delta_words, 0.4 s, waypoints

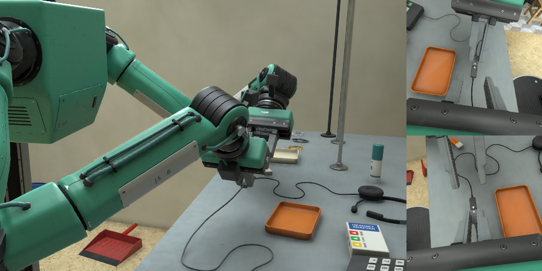R 81 269 759, 27 72 64, 92 0 -39, 11. L 107 250 819, -30 68 -67, -92 -1 40, 36. Camera 351, 0 23 97, 100 -1 0

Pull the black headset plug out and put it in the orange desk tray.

R right 0 tipaway 0 close 11 L left 5 down 10 near 11 tipnear 1 tipleft 1 close 6
